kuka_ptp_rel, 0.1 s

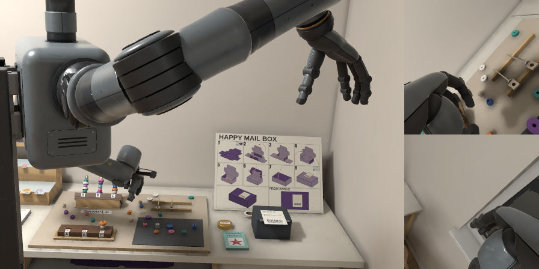R joints 7 106 18 101 -80 75 -162, 498 -346 607, 0 0 -100, 100 0 0, 96, tips 17 -13 122, 29 106 123, 6 107 125, -18 107 121. L joints -25 41 -21 105 -14 -73 94, 342 453 74, -10 11 -99, -49 -87 -5, 14, tips 17 -25 107, 26 -67 109, 6 -44 75, -13 -40 67. Torso joints 832. Base. Camera -92 -1062 782, 40 87 -28, 91 -40 5

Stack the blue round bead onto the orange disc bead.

L: PTP_REL {A1 2.55, A2 0.34, A3 -0.98, A4 -4.27, A5 0.42, A6 2.92, A7 -1.59}
L: GRIP(13.9)
